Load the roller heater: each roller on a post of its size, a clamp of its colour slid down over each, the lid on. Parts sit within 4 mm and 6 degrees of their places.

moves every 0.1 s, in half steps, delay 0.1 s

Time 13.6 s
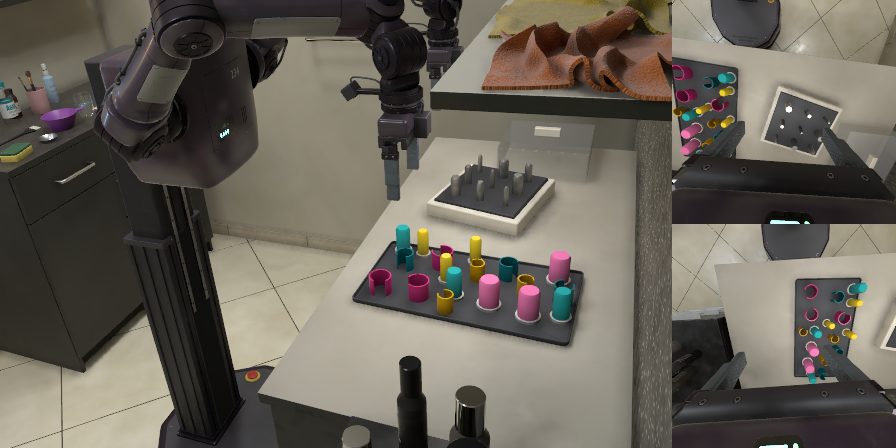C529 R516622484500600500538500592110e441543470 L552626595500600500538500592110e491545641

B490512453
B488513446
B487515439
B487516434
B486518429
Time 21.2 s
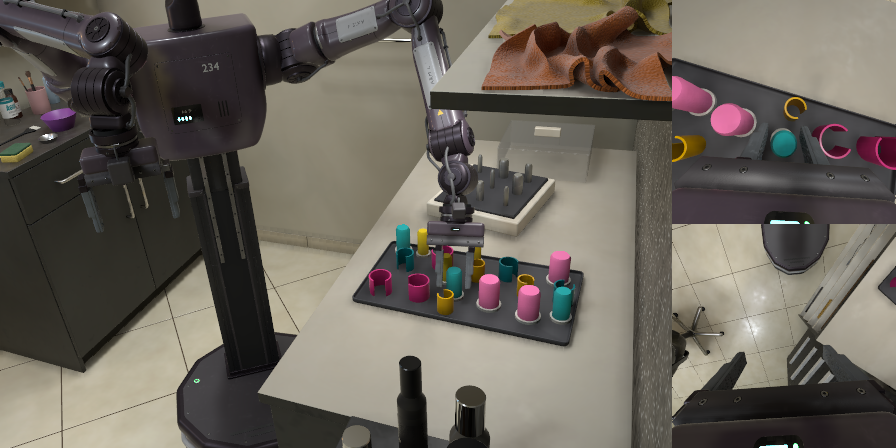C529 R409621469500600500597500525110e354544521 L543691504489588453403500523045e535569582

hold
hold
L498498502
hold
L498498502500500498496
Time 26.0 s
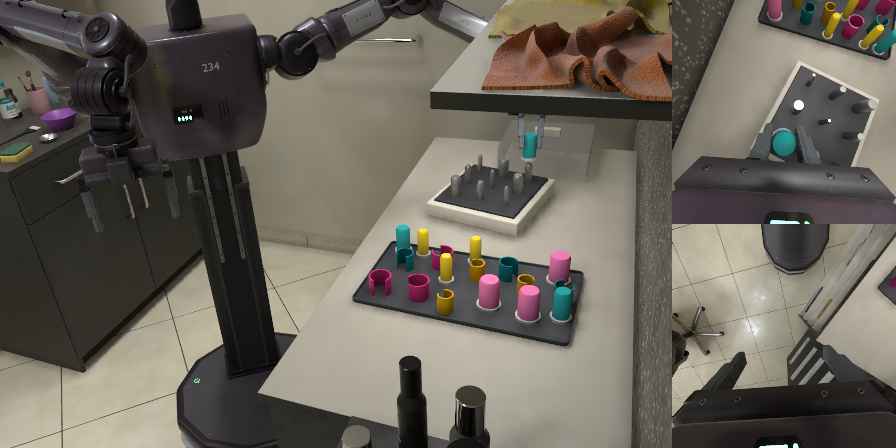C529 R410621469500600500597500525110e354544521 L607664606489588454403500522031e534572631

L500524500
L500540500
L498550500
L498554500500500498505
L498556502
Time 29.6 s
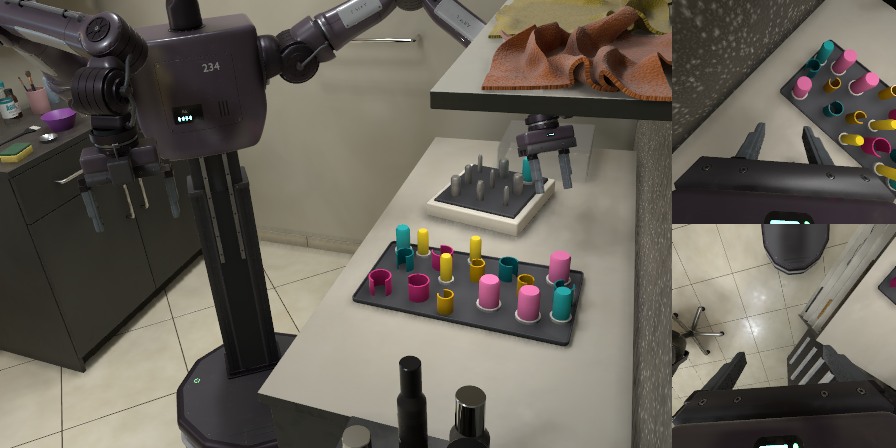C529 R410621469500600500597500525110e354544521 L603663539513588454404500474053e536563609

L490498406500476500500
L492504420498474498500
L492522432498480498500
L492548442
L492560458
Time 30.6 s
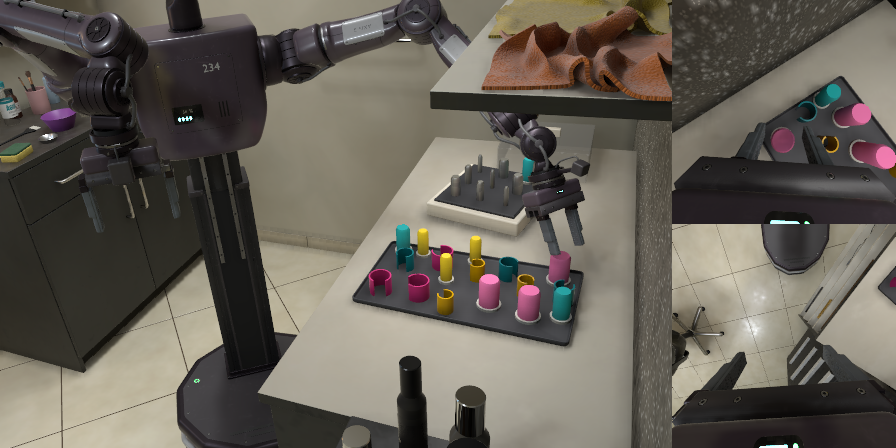C529 R410621469500600500597500525110e353544521 L601678511522588457411500455053e538575588

L496496502500500500500
hold
L496500502
L496512502
L496526502
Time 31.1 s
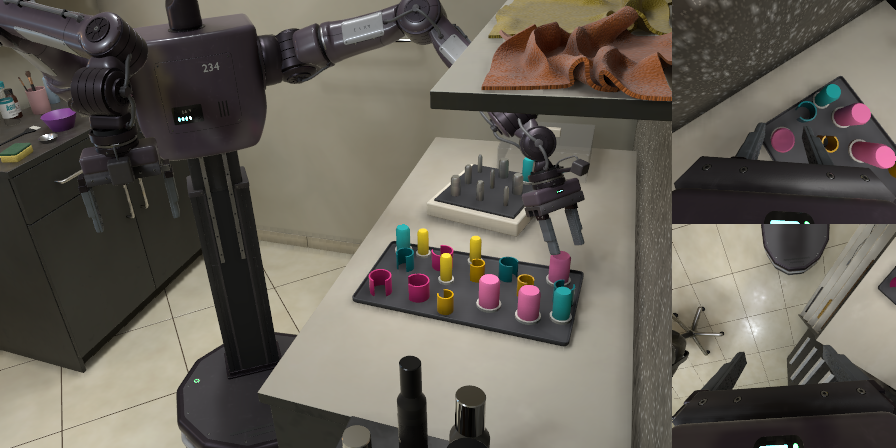C529 R410621469500600500597500525110e354544521 L601679511522588457411500455053e538576587

L498540502
L498546502
L498536504e492520458
L498514502e488504458
hold
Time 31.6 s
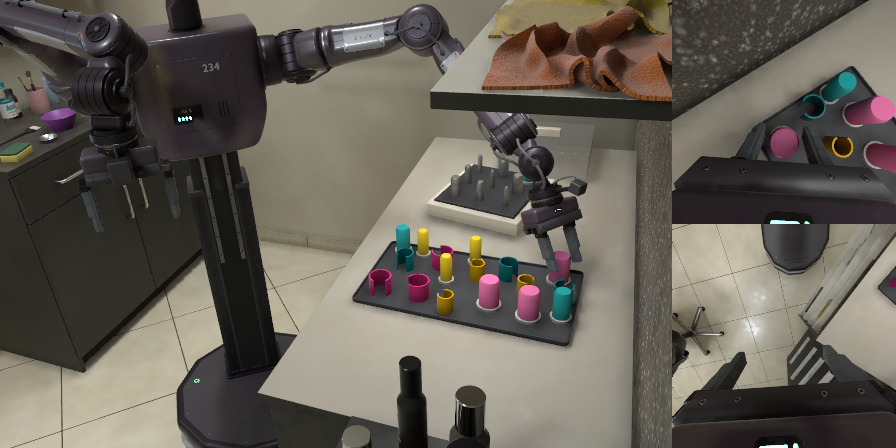C529 R410621469500600500597500525110e354544521 L601690511522588458411500455053e537580580

L496496504
L496496504
hold
hold
hold
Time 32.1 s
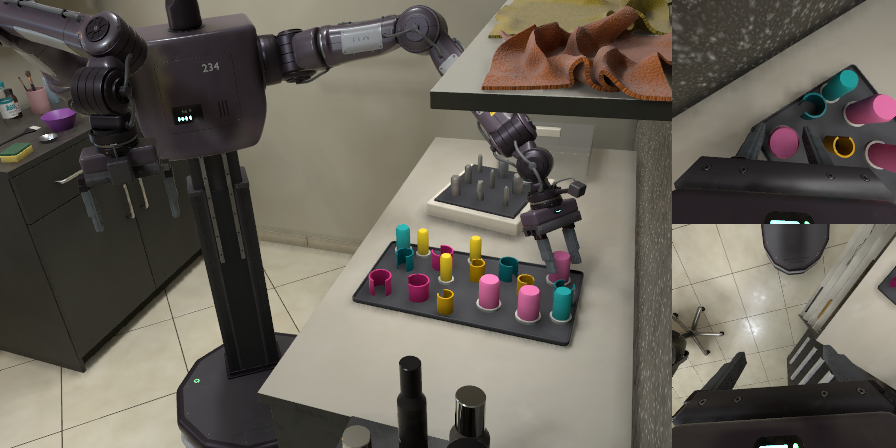C529 R410621469500600500597500525110e354544521 L601689511522588457411500455053e537580580

L496496506
L496496508500498500483
L496496508
hold
hold
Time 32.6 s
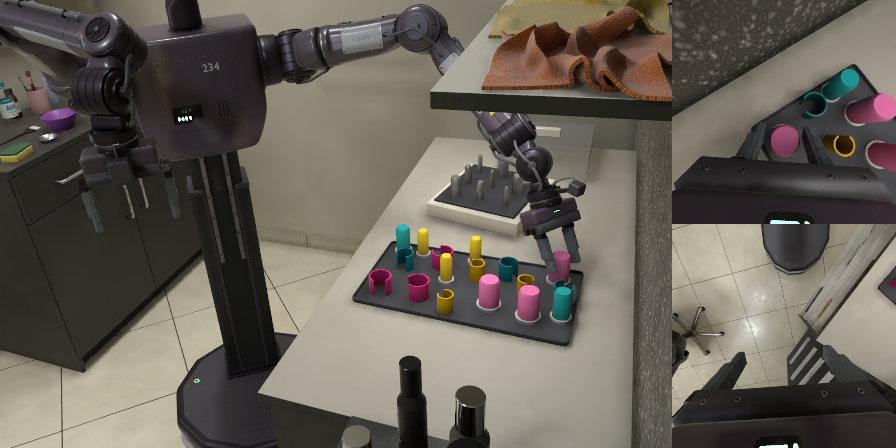C529 R410621469500600500597500525110e353544521 L600689512522588458411500454053e537580581

hold
hold
hold
L498498502500500500495
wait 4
L496476502500502498500
L496448502
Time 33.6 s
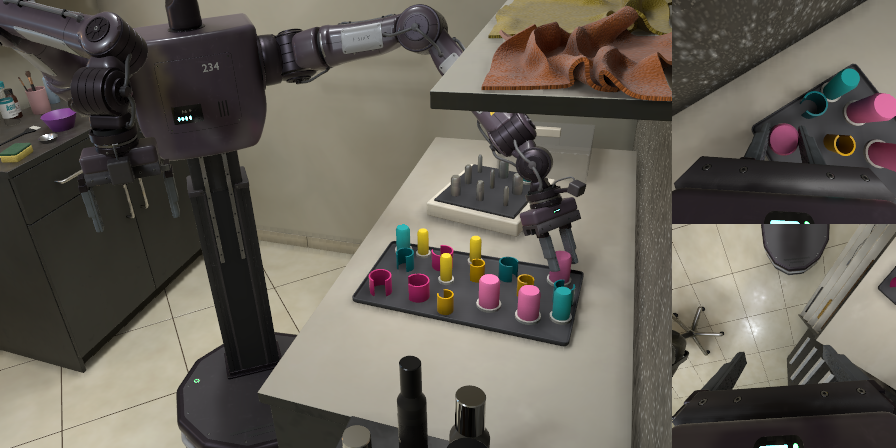C529 R410621469500600500597500525110e354544521 L600689512522588458411500454039e537579581

L496416502
L496396506
L496390518
L496400536
L498432568
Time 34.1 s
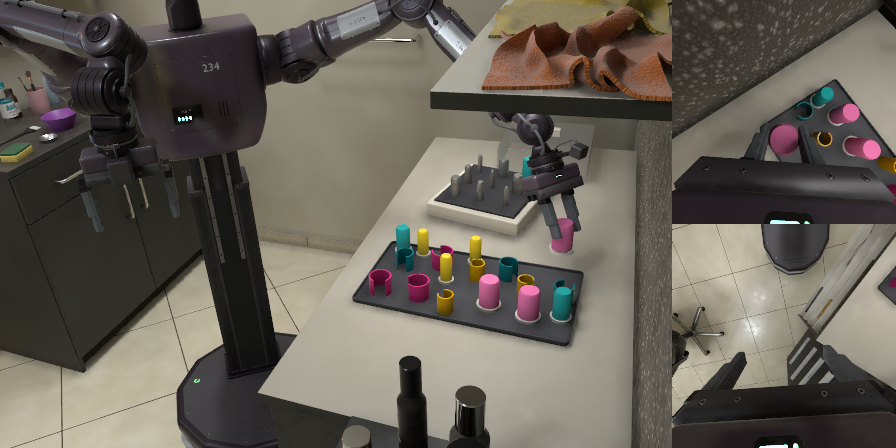C529 R409621469500600500597500525110e353544521 L600665515522588457411501455039e534561592

L496466596
L496488610e490472564
L496494612e486474554
L494496610e484478550
L492498610e484482546
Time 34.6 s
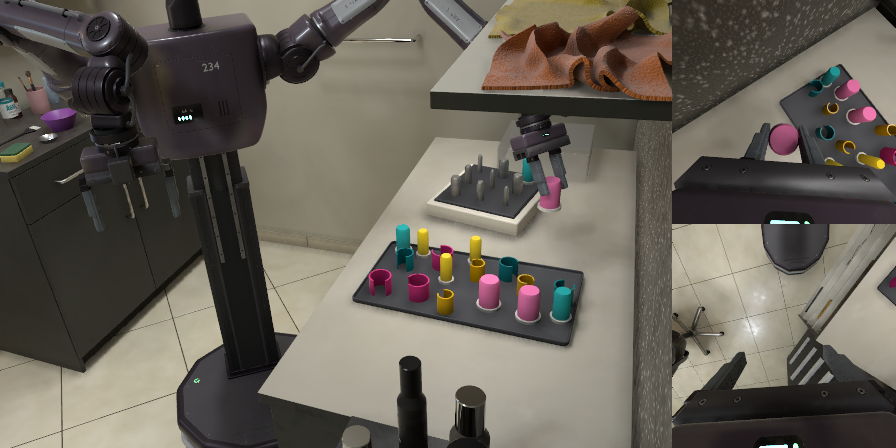C529 R410621469500600500597500525110e354544521 L600658542522588457411501454039e530552610

L494498610e482484540
L494498610e484486536
L496498612e484488534
L496498612e486492532
L494500610e488496530
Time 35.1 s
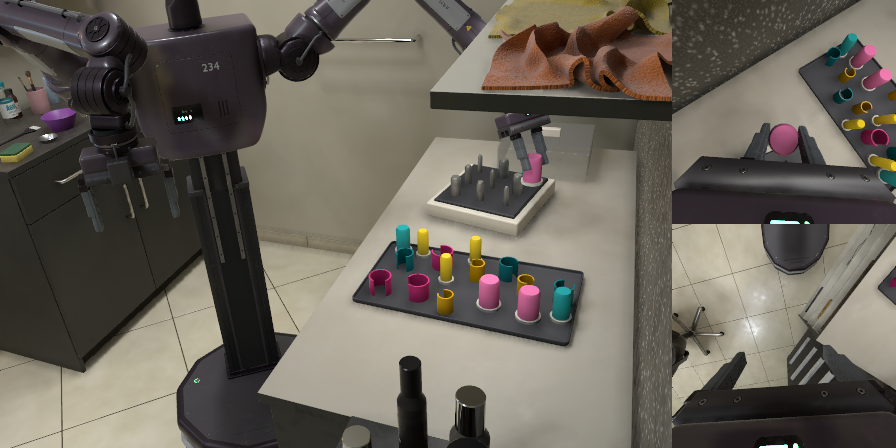C529 R409621469500600500597500525110e354544521 L599658573522588457411501454039e524547621

L496500602e492500526
L496512574
L496522544500500500500
L498518520
hold
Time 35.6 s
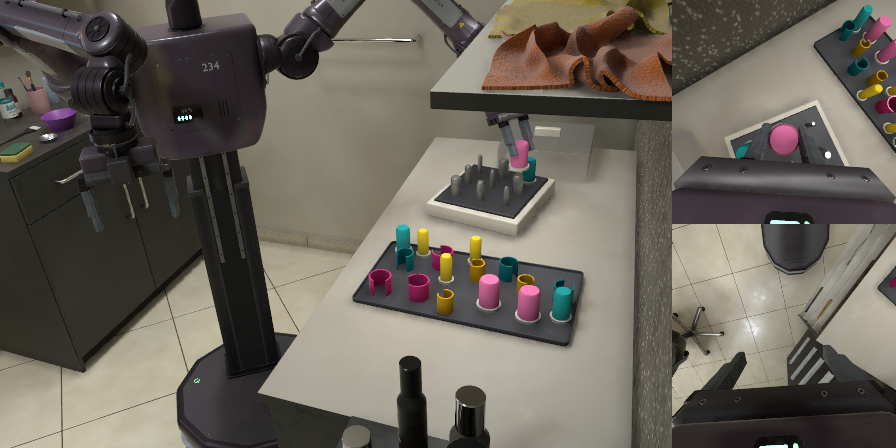C529 R409621469500600500597500525110e354544521 L598662593522588457411500455039e524549626

hold
hold
hold
L496498502
L498508502
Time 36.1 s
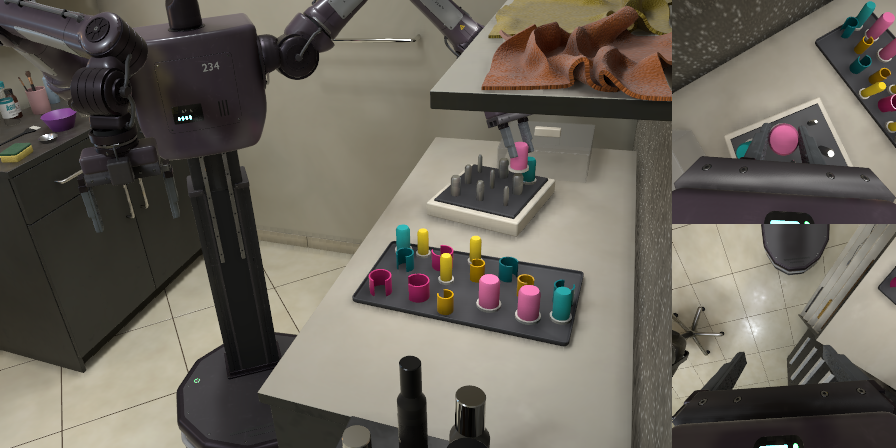C529 R409621469500600500597500525110e354544521 L599662593522588457411500455039e524549626

L500522502
L500538500
L500550500
L498554502
L498550502
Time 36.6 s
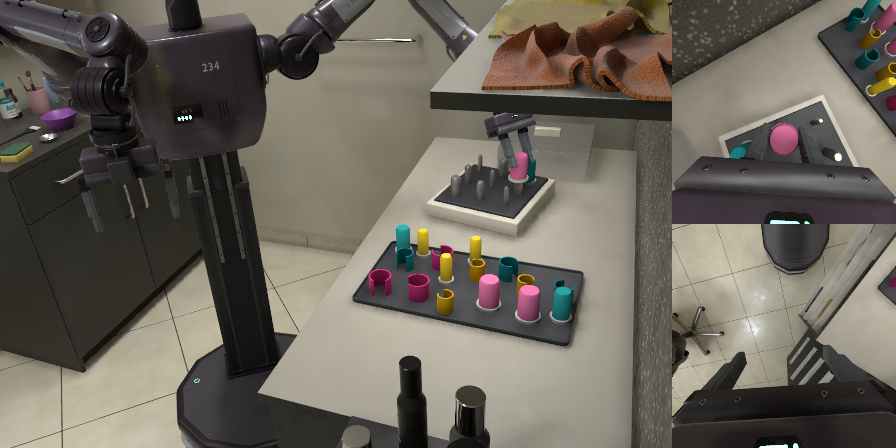C529 R410621469500600500597500525110e354544521 L599672593522588457411500455039e529556626

L498536502
hold
L498500504
hold
hold
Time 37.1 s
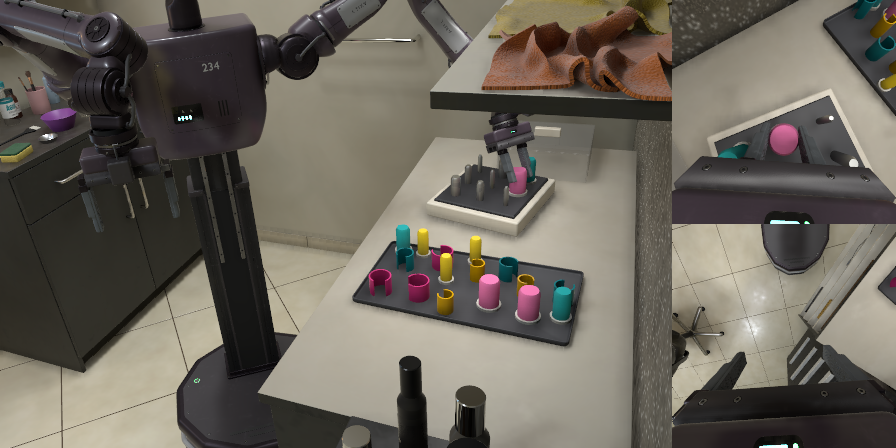C529 R409621469500600500597500525110e354544521 L599678593522588457411500455039e531560626

L498498502500500500512
hold
hold
hold
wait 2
L496486500
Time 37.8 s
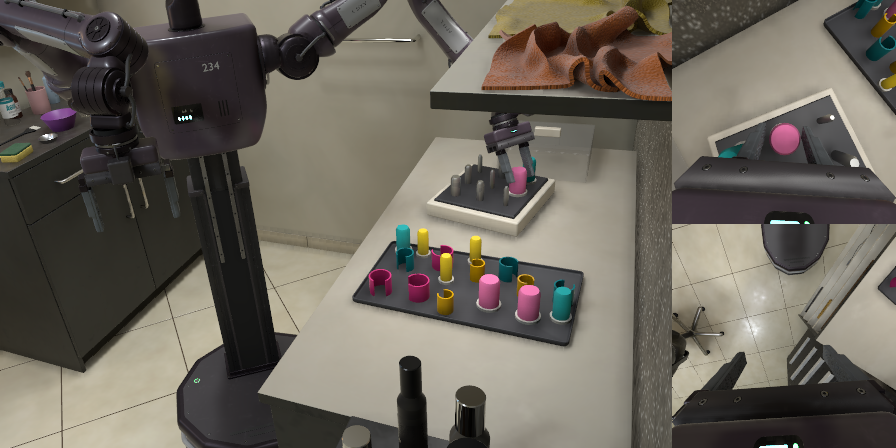C529 R410621469500600500597500525110e354544521 L599678593522588457411500454051e531560626

L498466500
L494442496500500500487
L486420486
L472428462
L456462434502500502500
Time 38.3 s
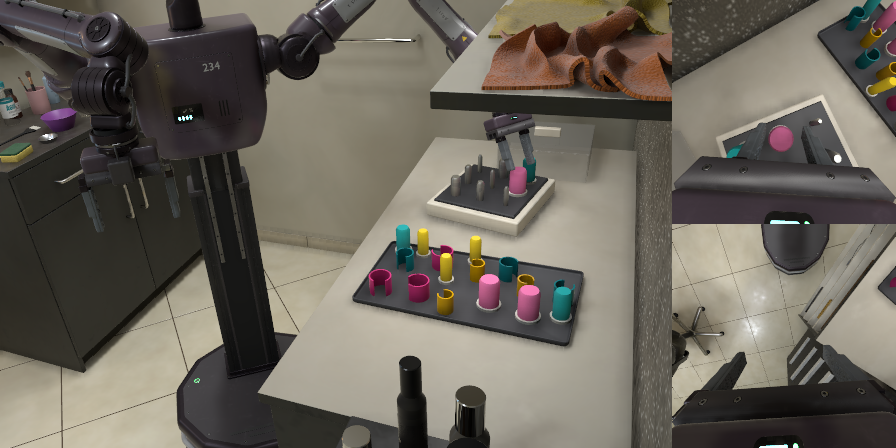C529 R410621469500600500597500525110e354544521 L597665590522588457411500454051e524548625

L444490418504500502500
L442498412506500502500
L442498412504500502500
L442498414504500502500
L440498416504500502500
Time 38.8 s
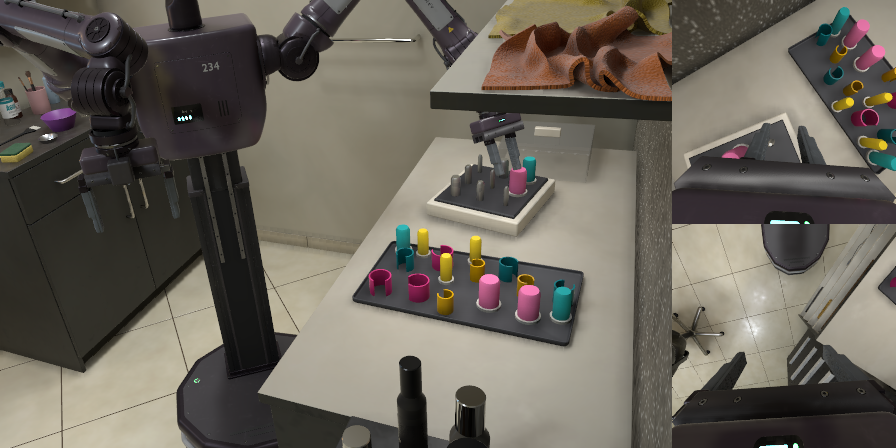C529 R410622469500600500597500525110e354544521 L582662567521590461411500454038e521543618

L440498414504500502500
L442500412504500504500e516514482
L442506414504500504500e524522480
L448524424
L458552440502500500500
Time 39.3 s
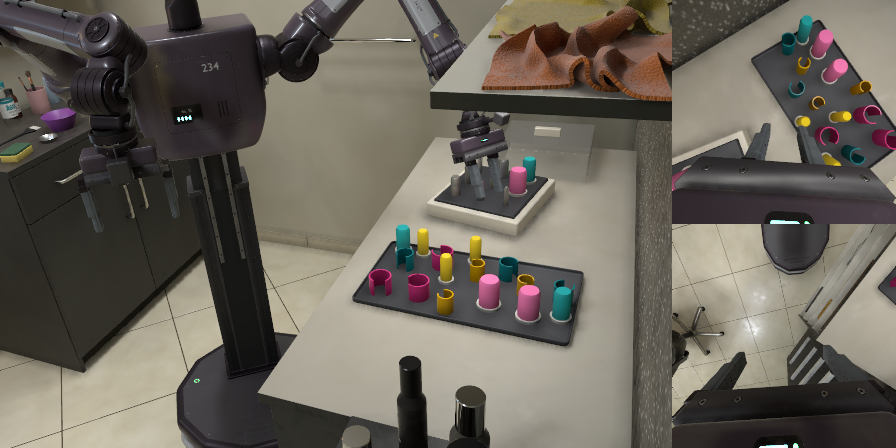C529 R409621469500600500597500525110e354543521 L567664542518592465411500454038e525546611

L472564460
L486556482
L494536498
L496512502
hold
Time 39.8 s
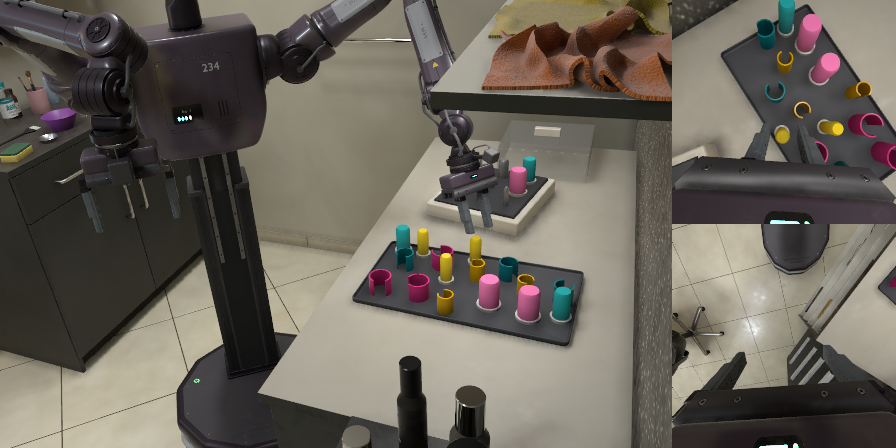C529 R410621469500600500597500525110e354543521 L562678535518592466411500454038e532555605

L496498502
L498498502
L500506502
L500520502
L498536502
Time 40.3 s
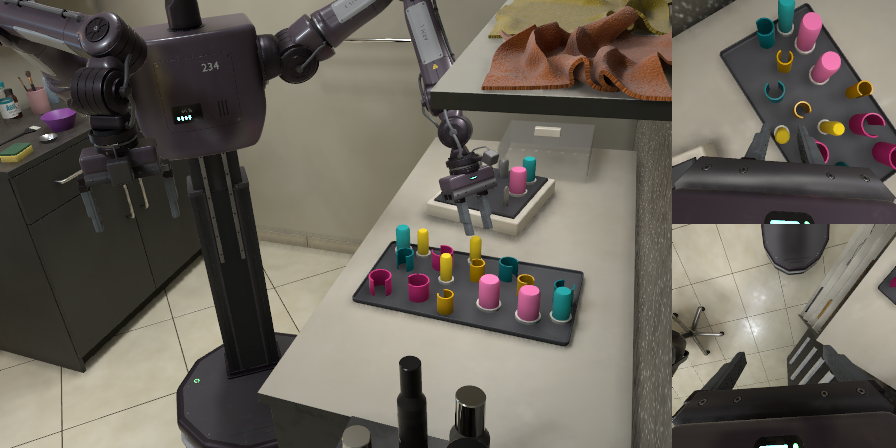C529 R409621469500600500597500525110e354544521 L562679535518592465411500454038e533557605

L500546502e520540486
L500548504e518542486
L498540502e516538490
L498524502
L498508502
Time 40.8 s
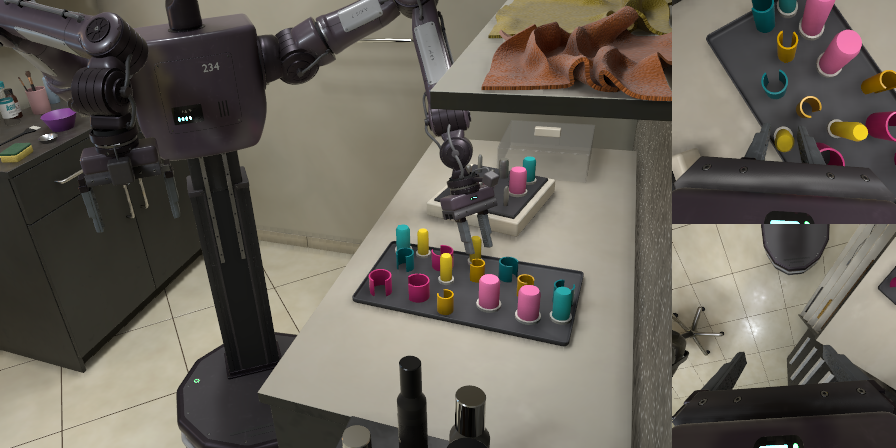C529 R410621469500600500597500525110e354543521 L562692535518592466411500454038e538566603

hold
hold
L498498504500500500483
hold
hold
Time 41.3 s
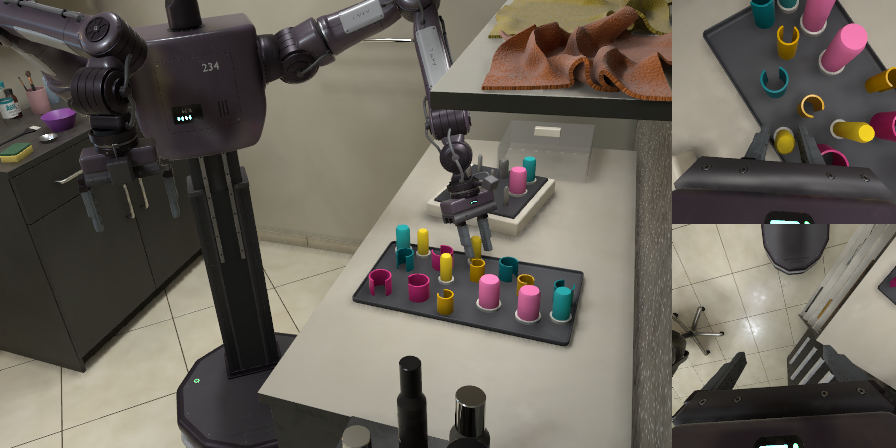C529 R410621469500600500597500525110e354544521 L562692535518592465411500454038e538567603

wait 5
L498496502500500500494
hold
hold
hold
L498476502
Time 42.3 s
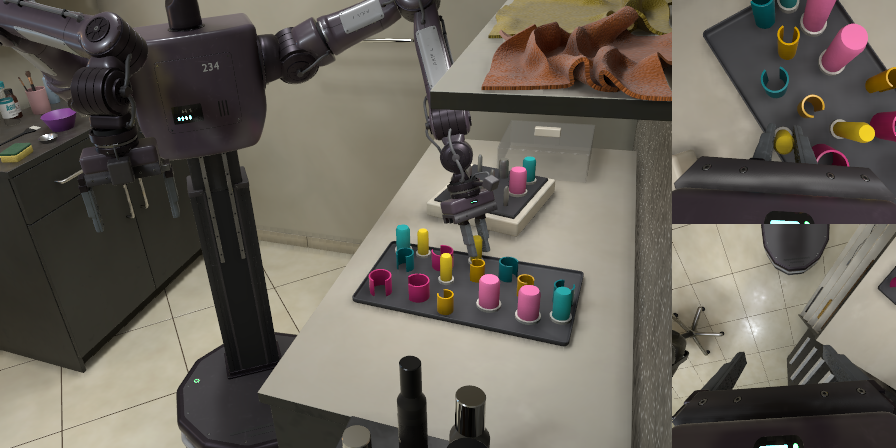C529 R410621469500600500597500525110e354544521 L562692535518592466411500454024e538567603

L496452500
L496426500
L498406504
L502398510
L510404522e454436524
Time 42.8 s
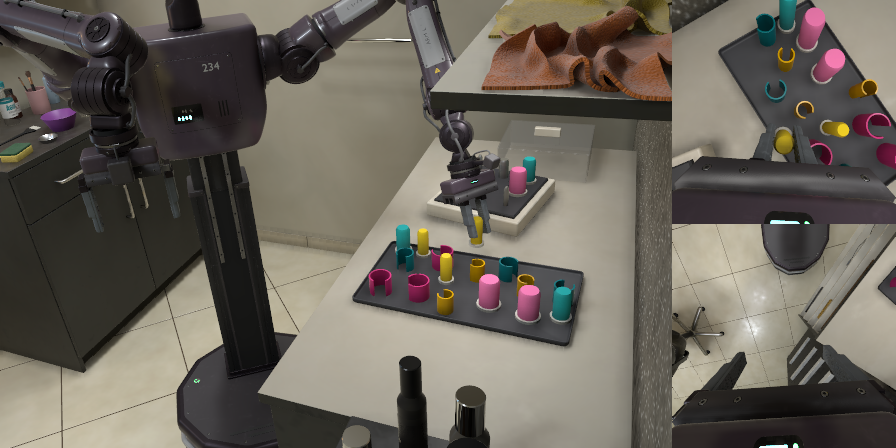C529 R409621469500600500597500525110e354544521 L563674535518592465411500454024e530551607

L528428548e460452530
L542456572e472472536
L550480584e484486532
L552494590e492496526
L552500590e496502522
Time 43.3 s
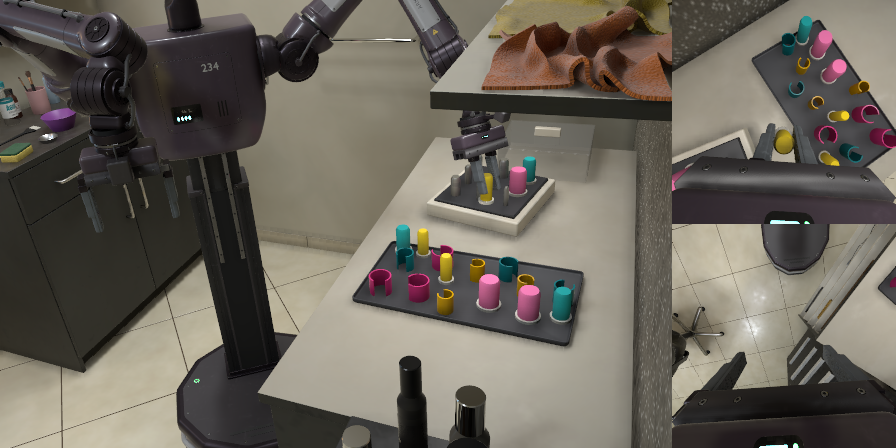C529 R410621469500600500597500525110e354544521 L573661552518592465411500454024e522543617

L552498588
L550498588
L546500584
L532512560
L518524532
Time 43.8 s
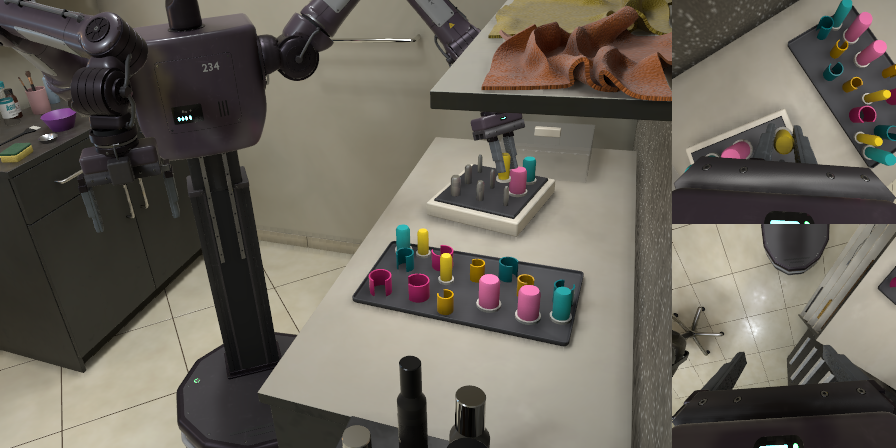C529 R409621469500600500597500525110e354544521 L587661575518592465411500454024e522545622

L506518514
hold
hold
hold
hold
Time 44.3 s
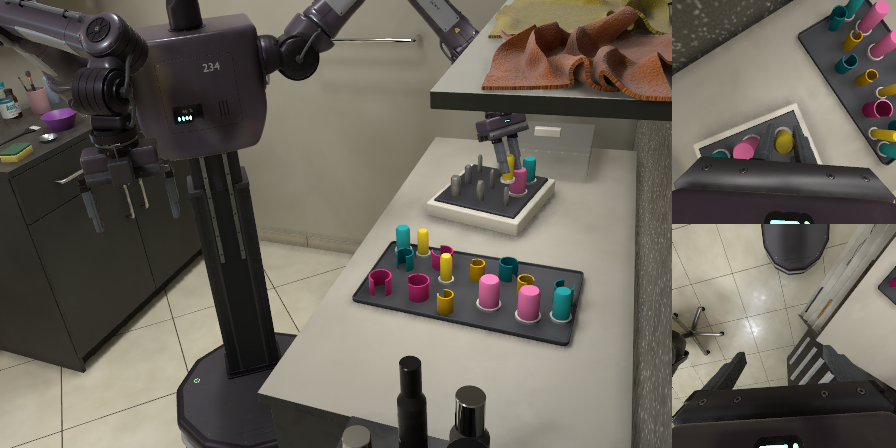C529 R409622469500600500597500525110e354544521 L589665578518592466411500454024e523547623

hold
L500514500
L498532498
L496546498
L498552502
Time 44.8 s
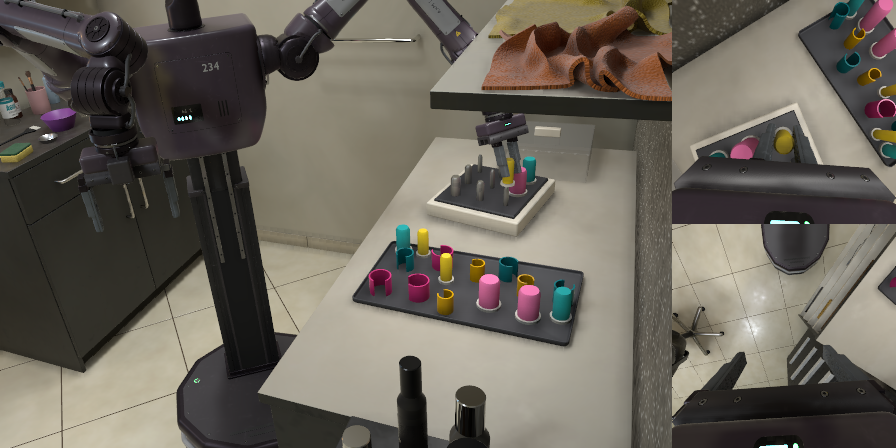C529 R410621469500600500597500525110e354544521 L589670577518592465411500454024e527551622

L500554502
L498548502
L500526502
hold
hold
